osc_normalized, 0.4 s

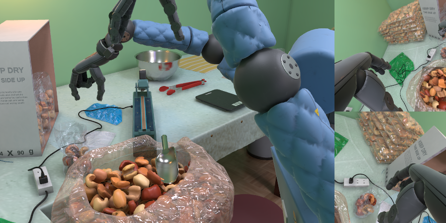R 699 -364 273, 0 0 -100, 98 -20 0, 31, tips 17 14 124, 26 79 125, 6 44 75, -13 40 67. L 494 -64 517, 0 0 -100, -100 0 0, 96, tips 17 13 122, 29 -106 123, 6 -107 125, -18 -107 121. Camera 433 668 672, 3 -92 -40, -100 -3 0

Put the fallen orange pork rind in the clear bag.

done
